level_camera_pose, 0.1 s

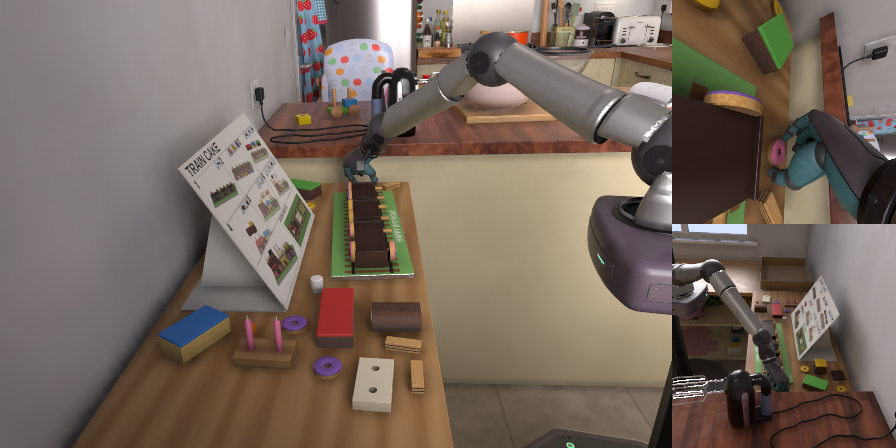R 60 480 1375, 28 87 41, -83 0 56, 30, tips 15 16 124, 15 78 126, 6 43 74, -10 40 66, -21 39 60. Base. Camera 494, -2 40 92, 100 4 0
R515620594528587541417500556030t500500500i500500500m500500500r500500500l500500500 B500500500

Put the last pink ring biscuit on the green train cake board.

R515620594528587541417500556023t500503500i500494500r500500499l500501499
